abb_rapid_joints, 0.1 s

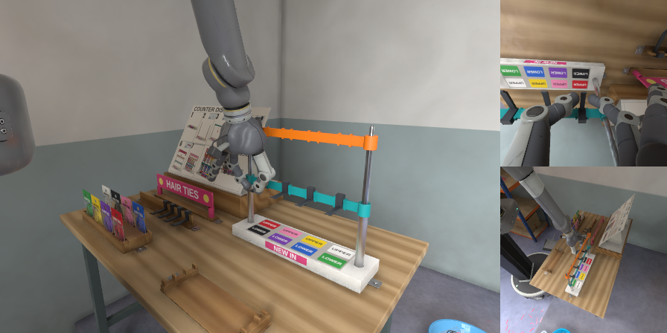R joints 23 41 5 116 -15 6 -71, 596 -171 158, 31 -7 -95, 44 90 7, 14, tips 0 -20 176, 30 115 165, 0 18 178, -30 117 163. Torso joints 869. Base. Camera -41 -343 375, 93 26 -25, 26 -96 -1
MoveAbsJ [22.6,40.8,4.8,116.0,-15.3,5.7,-70.7], vmax, fine, tool0;
g_MoveTo 14.3;
Set_thumb [0.0,-19.8,175.8];
Set_index [30.3,114.9,165.3];
Set_middle [0.0,17.8,178.0];
Set_ring [-30.3,116.8,163.4];
Set_torso [869.2];
Set_base [0.0,0.0,0.0];

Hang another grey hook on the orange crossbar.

MoveAbsJ [20.3,37.4,4.2,118.8,-14.9,6.4,-69.4], vmax, fine, tool0;
g_MoveTo 15.2;
Set_thumb [0.0,-19.9,175.7];
Set_index [30.3,122.9,158.3];
Set_middle [0.0,18.2,178.0];
Set_ring [-30.3,123.8,157.4];
